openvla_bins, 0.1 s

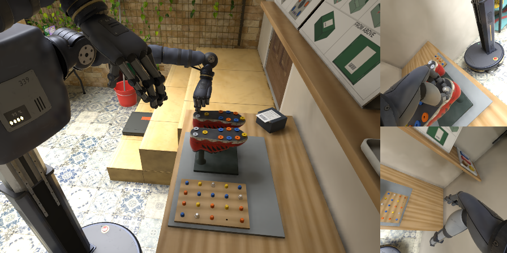R -105 -72 469, 0 79 61, 89 28 -35, 96, tips 15 -12 123, 21 106 124, 4 106 125, -13 107 122, -28 104 102. L 39 -84 1131, 0 79 61, 33 -58 75, 4, tips 16 -33 124, 16 -60 125, 7 -45 63, -10 -43 56, -22 -42 51. Base. Camera 843, 0 -79 -61

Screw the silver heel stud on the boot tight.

128 128 128 128 128 128 255 128 128 128 128 128 128 128 128 128 128 128 128 128 128 128 128 127 128 128 139 137 12 128 131 128 128 126 128 128 128 128 128 128 128 128 128 128 128 128 128
